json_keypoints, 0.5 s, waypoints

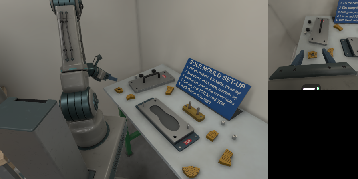R 515 41 131, 55 -53 -64, -66 -75 6, 65. Base. Camera -366 -315 711, 78 20 -59, 18 -98 -9
{"arm": {"points": [448.9, 104.2, 208.7, 542.9, 72.4, 129.0, 487.1, 8.6, 133.8]}, "base": [0.0, 0.0, 0.000]}

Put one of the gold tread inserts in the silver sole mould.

{"arm": {"points": [471.0, 95.4, 129.2, 562.5, 59.2, 48.4, 500.2, 1.6, 48.3]}, "base": [-0.1, 0.0, 0.000]}
